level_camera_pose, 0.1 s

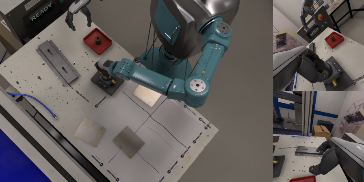R -166 1146 729, 14 88 -45, -95 0 -30, 56, tips 15 12 125, 21 82 126, 4 82 125. L -41 1213 532, -1 100 0, 82 0 -58, 43, tips 16 -17 124, 21 -75 125, 4 -75 126. Base. Camera 1324, 7 94 34, 100 -8 0
R459787432514588455405500470056t500500500i500500500m500500500 L490803383499600500582500442043t500500500i500500500m500500500 B500500500

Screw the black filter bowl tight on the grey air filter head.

L490803383500600500555500417028t500468491i499522495m501512497
